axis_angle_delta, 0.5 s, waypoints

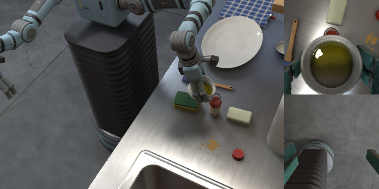R 553 -212 16, 0 0 -100, 0 -100 0, 120. L 281 596 141, -11 30 -95, 94 34 0, 87. Camera 984 843 1027, -51 -38 -77, -49 87 -10

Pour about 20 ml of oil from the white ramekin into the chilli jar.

right position: 0.0 0.0 0.1; rotation: -0.20 -0.94 -0.27 0.1
left position: -0.4 0.7 0.2; rotation: -0.95 -0.32 -0.01 4.9; gripper: 7.5
